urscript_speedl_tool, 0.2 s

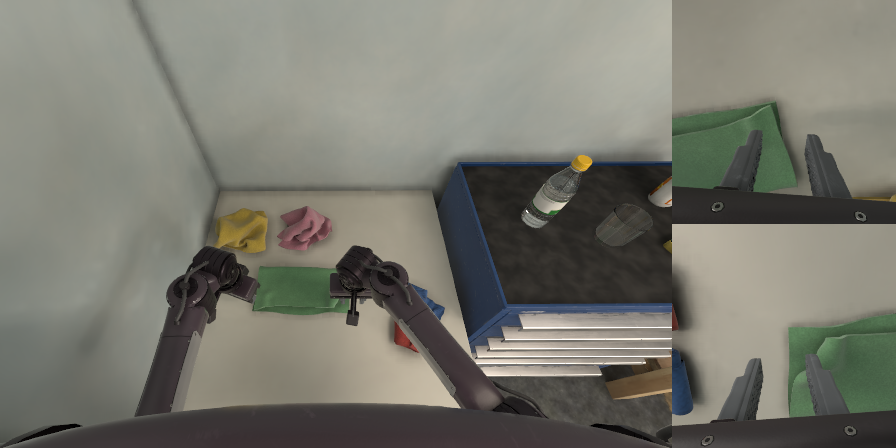R 43 767 310, 0 100 8, -100 0 1, 37. L -234 758 316, 1 99 12, -94 -3 34, 37. Base. Head 0 54. Camera 1643, 0 81 58, 100 0 0

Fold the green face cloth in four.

speedl(in_tool([0.000, 0.015, 0.007, 0.00, 0.00, 0.00]), a=5) # right
rq_move(170) # right
speedl(in_tool([-0.013, -0.012, 0.018, 0.00, 0.06, 0.56]), a=5) # left
rq_move(162) # left
set_base([0.000, 0.000, 0.00])
set_head([0.00, 0.00])
